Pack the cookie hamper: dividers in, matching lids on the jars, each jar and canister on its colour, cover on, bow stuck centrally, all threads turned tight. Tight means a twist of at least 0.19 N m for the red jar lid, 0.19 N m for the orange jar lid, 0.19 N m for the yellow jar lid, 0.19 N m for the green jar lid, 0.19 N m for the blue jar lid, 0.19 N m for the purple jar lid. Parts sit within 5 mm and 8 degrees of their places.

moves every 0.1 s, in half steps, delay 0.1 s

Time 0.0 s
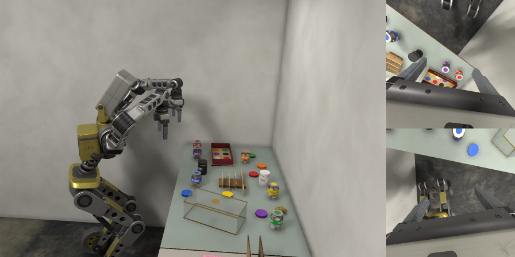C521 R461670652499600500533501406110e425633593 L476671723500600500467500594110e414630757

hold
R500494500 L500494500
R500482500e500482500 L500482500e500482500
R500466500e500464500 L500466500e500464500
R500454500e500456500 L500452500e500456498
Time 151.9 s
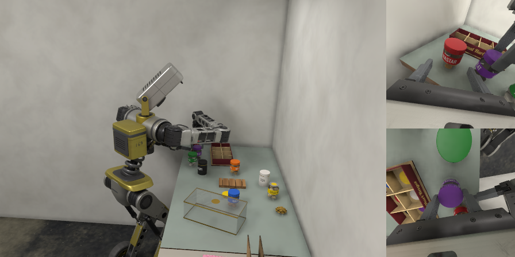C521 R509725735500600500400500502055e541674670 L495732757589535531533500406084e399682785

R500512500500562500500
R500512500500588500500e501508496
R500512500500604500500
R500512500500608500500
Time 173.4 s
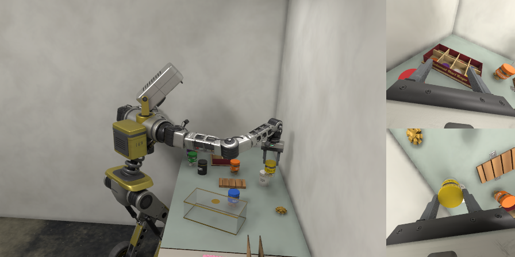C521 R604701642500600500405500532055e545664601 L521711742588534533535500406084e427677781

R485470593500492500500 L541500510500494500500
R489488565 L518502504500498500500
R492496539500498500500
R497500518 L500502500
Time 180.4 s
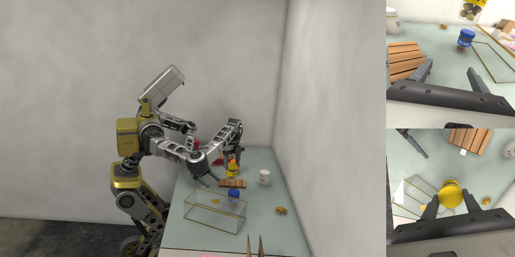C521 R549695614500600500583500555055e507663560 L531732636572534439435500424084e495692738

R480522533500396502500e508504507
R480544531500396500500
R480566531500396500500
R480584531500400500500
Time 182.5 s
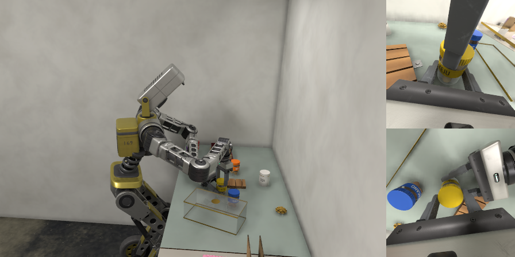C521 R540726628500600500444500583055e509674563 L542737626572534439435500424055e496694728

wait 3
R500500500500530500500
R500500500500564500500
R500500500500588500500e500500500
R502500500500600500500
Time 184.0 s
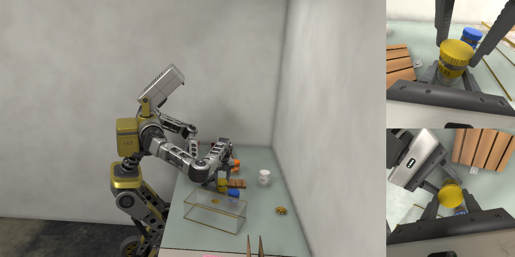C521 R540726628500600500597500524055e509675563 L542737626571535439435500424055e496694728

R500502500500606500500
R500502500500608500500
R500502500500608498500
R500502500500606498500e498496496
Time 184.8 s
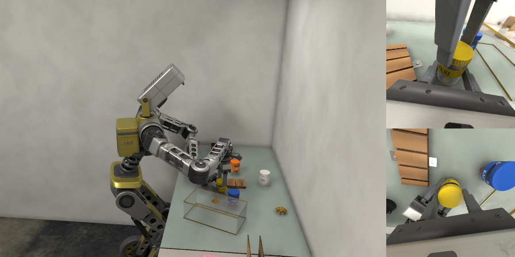C521 R540726628500600500519500402055e509677563 L542737626571534439435500424055e496694728

R500502500502606498500
R500502500502606498500
R500502500500594498500
R500502500500578498500e498496496
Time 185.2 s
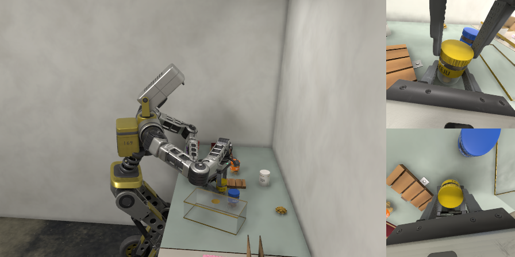C521 R540726628500600500445499417055e509679564 L542737626571534438434501425055e496694728

R502502500502546500500
R502502500502520500500
hold
hold
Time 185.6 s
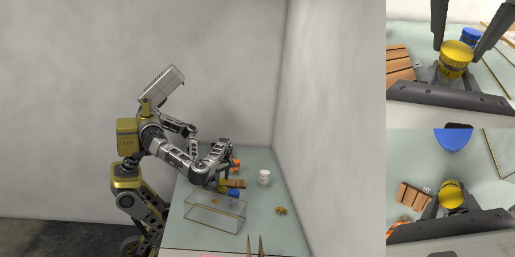C521 R540726628500600500425500434056e509678563 L542737626570534437433500425055e496694728

L502500500500496500529
R500502500500504500500
hold
hold
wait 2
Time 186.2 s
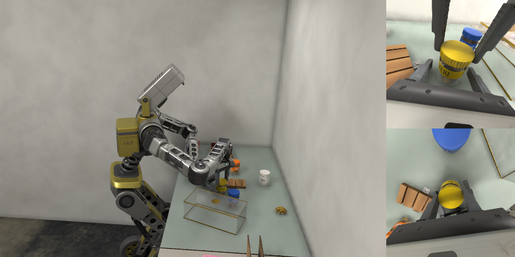C521 R540726628500600500423500436056e509678563 L542737626571534438434500425084e496694728

L498500502
R500492500 L491496507
R500478500 L481492517
R502452502 L464482530
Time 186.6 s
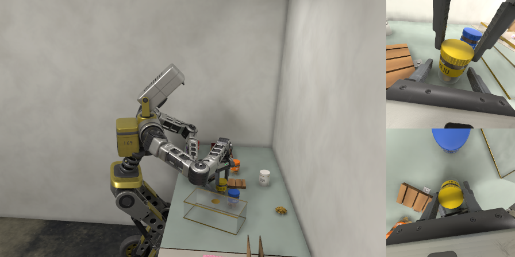C521 R540725628500600500423499436056e509678563 L541736628571534439435500424084e496694729

R502430506500496500500 L455478541
R501422522500482500500 L462482536e500486536
R499426546500464500500e536462534 L474488522
R501446578500440500500e550450559 L487494509
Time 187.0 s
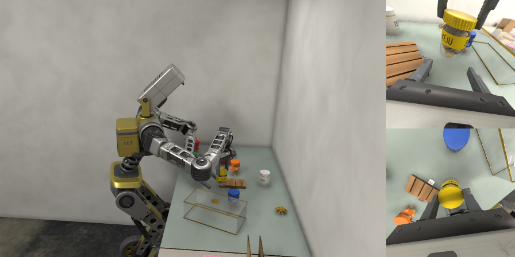C521 R540710631500600500430500429056e512674566 L532733635571534439435500424084e496692737

R501466604500420500500e557450580
R502486620500410500500e556466598
R502496624500404500500e549482610 L502498500
R500510626500402500500
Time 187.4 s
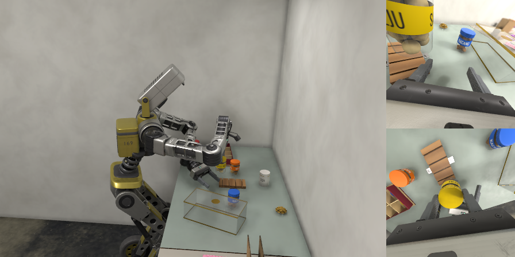C521 R541704654500600500484500401056e523665583 L531732636571534439435500424084e496691738

R502528626500402500500
R502554622502404500500
R500574614502410500500
R500580590500430498500
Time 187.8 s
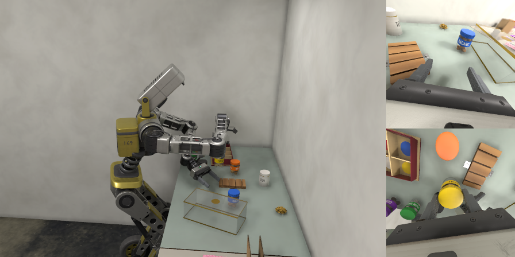C521 R540712681499600499554500416056e530666608 L531732636571534439435500424084e496691738

R502572562502452498500
R502550532502474500500
R501530510
hold
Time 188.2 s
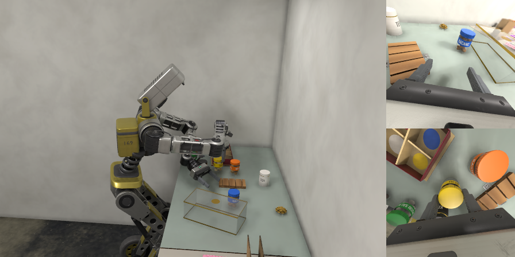C521 R541725693500600500577500437056e529673622 L531732636571534439435500424084e496691738

R500504498
hold
hold
R500502500500500500517
R500500500
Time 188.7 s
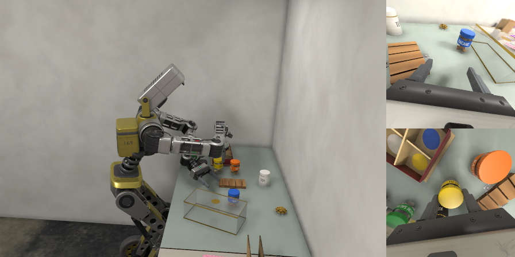C521 R541726693500600500577500436056e529674622 L531732636571534439435500424084e496691738

R500490498e502488500
R500474494
R507452480
R515436461 L500500502502500502500
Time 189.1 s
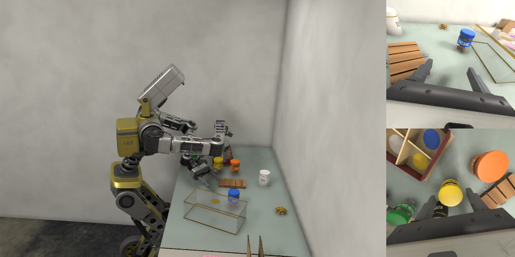C521 R541724693500600500577500436073e529672621 L531732636571534439435500424084e496691738

R523434431 L497490516507500509500
R530446412 L492478534515500517500
R532466412 L486466553526498530500
R527486422e493488431 L483458569534498538500
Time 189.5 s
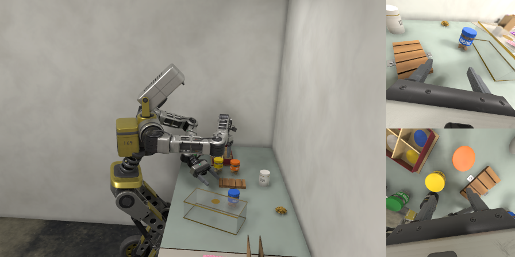C521 R546710679500600500577500436073e530666609 L531730639569542441435500424084e498684740

R525496427 L481456575535500540488
R523498431 L479460577535500542500
R522500435 L477466581537498543500e477376518
R522502437 L477468581537498543500e476428524
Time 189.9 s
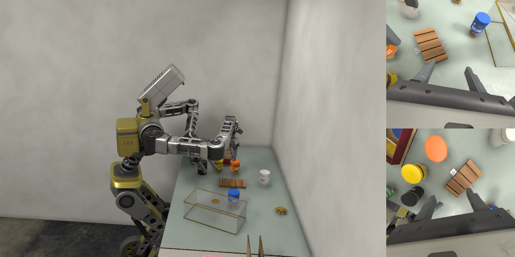C521 R551708663500600500577500437073e528665595 L527721655552574457436500423072e498654747

R525506431 L476474589539498549500e480474535
R527516422 L471486606546498557500e486490525
R525522426 L467494602544498557500e493492508
R518520447 L473496572533500542500e498492500
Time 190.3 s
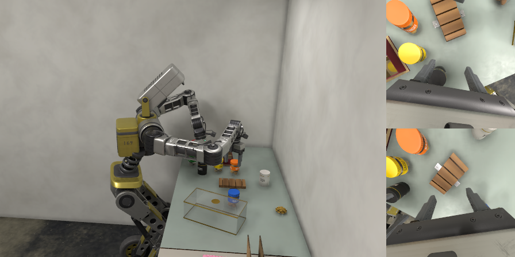C521 R557710647500600500577500436073e524666584 L521715676521596484437501422072e494644753

R510516471 L485500543518500525500
R505508488 L495502520509500511500
hold
hold
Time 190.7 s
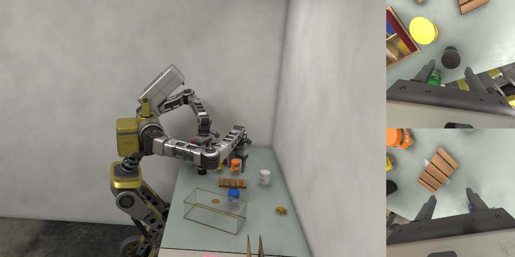C521 R559713639500600500577500436073e521667578 L517715686500600500437500422072e493643753

L502518500
L500538498
L498556498
L498562498
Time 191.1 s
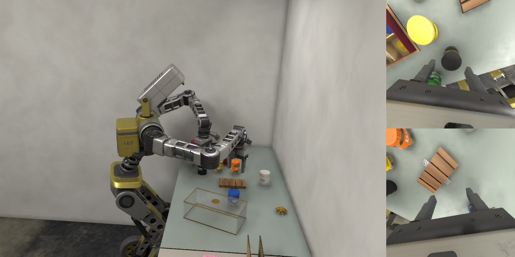C521 R559713639500600500577500436073e521667579 L517719686500600500437500422072e494646752

L500548498e509520491
L500526500
hold
L500502500500498500460
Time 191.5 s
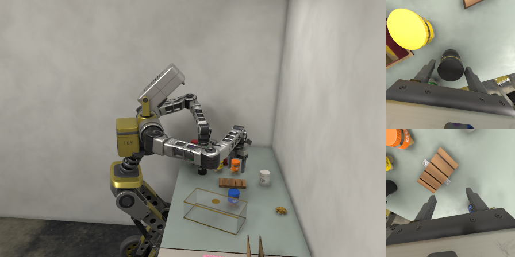C521 R559713639500600500577500436073e521667579 L517729686500600500437500422072e496650751

L500500500500498500460
L500500500500500500460
L500500500500500500490
L502498502500500500490
L509486515500492500490
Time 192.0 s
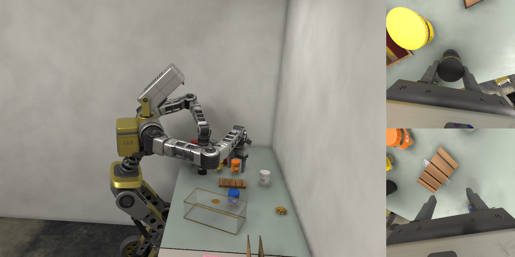C521 R559713640500600500577500436073e521667579 L517729686500600500438500422055e496651751

L520468531500480500500
L538446561500462500500
L554430586500446500500
L563438602500434500500e460474551
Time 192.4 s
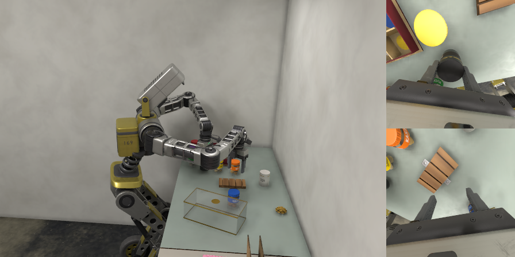C521 R559713639500600500577500436073e521667579 L521723693500600500451500413055e493648756

L569456609500430500500e465484544
L571478613500430500500e472492534
L571494613500430500500
L571498611502428500500
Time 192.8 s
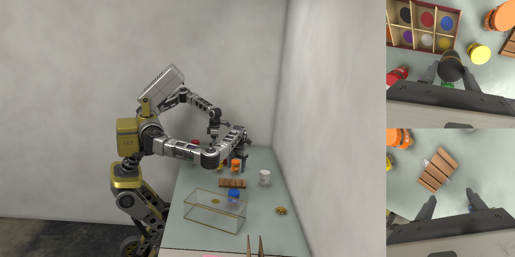C521 R559713639500600500577500436073e521667579 L536713717500600499500499400055e485644766

L569500611502430500500
L565500605502434498500
L560502594502440498500
L544502569502456500500e515508483
